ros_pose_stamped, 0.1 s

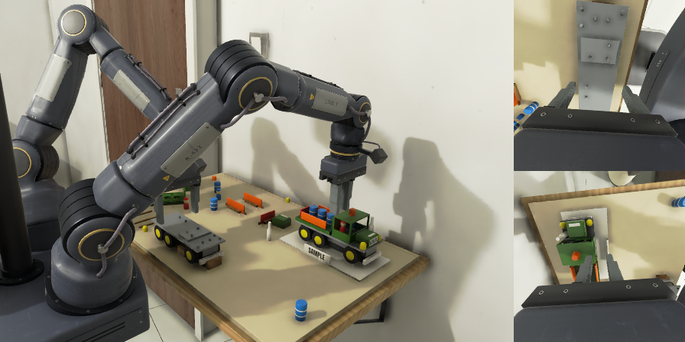R 561 -339 155, 0 0 -100, -100 0 0, 26. L 321 -34 100, 0 0 -100, -100 0 0, 88. Base. Camera -162 -840 531, 64 69 -33, 74 -67 2
right_pose: {position: {x: 0.5608, y: -0.3393, z: 0.1549}, orientation: {x: -0.707, y: 0.707, z: 0.001, w: 0.002}}
right_gripper: {position: 0.0263}
left_pose: {position: {x: 0.3208, y: -0.0343, z: 0.1004}, orientation: {x: -0.708, y: 0.706, z: -0.002, w: 0.001}}
left_gripper: {position: 0.0879}
base: {forward: 0.0000, left: 0.0000, turn_left: 0.000}

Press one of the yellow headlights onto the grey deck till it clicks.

right_pose: {position: {x: 0.5607, y: -0.3388, z: 0.1551}, orientation: {x: -0.707, y: 0.707, z: 0.001, w: 0.002}}
left_pose: {position: {x: 0.3060, y: 0.0257, z: 0.1070}, orientation: {x: -0.709, y: 0.706, z: -0.001, w: 0.001}}
left_gripper: {position: 0.0479}
base: {forward: -0.0001, left: 0.0002, turn_left: 0.000}
